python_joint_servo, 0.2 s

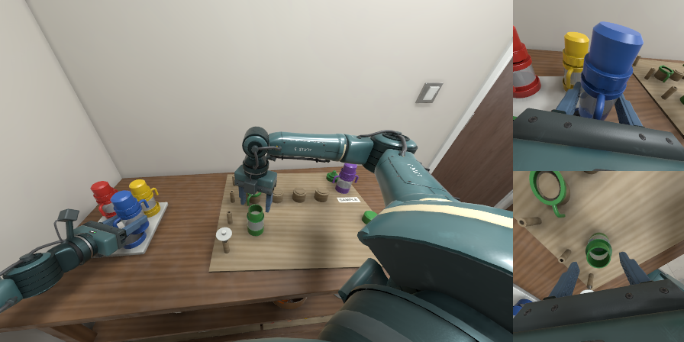R joints 84 61 -83 113 -92 92 108, 420 -267 953, 1 1 -100, -84 -55 -1, 72. L joints 70 40 -94 88 -4 -1 -102, 609 56 923, 62 -73 -29, -76 -65 -1, 57. Torso joints 388. Base. Head -35 34. Camera 102 -50 1335, 68 -47 -56, -57 -82 0
right.servo_j([1.472, 1.068, -1.456, 1.971, -1.606, 1.603, 1.892])
right.gripper.move(0.072)
left.servo_j([1.222, 0.706, -1.637, 1.538, -0.067, -0.017, -1.776])
left.gripper.move(0.057)
torso.move(0.388)
base.move(0.000, 0.000, 0.000)
head.move(-0.607, 0.592)

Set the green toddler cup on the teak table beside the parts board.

right.servo_j([1.472, 1.068, -1.457, 1.969, -1.606, 1.603, 1.890])
left.servo_j([1.193, 0.749, -1.612, 1.519, -0.085, 0.043, -1.782])
left.gripper.move(0.047)
head.move(-0.606, 0.592)
